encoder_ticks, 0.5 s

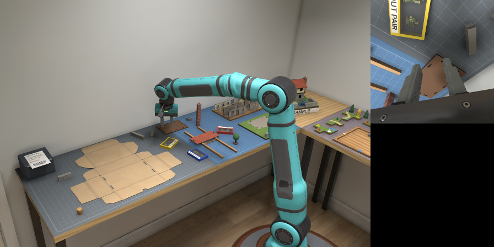R joints -16 10 97 -13 66 60, 762 158 78, 18 -16 -97, 64 77 -1, 34. Base. Camera -553 1078 942, 69 -55 -47, -61 -79 3
1862,2162,3154,1901,2795,2736,34,0,0,2048

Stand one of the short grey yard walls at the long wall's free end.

1821,2230,3102,1892,2768,2740,34,0,0,2048
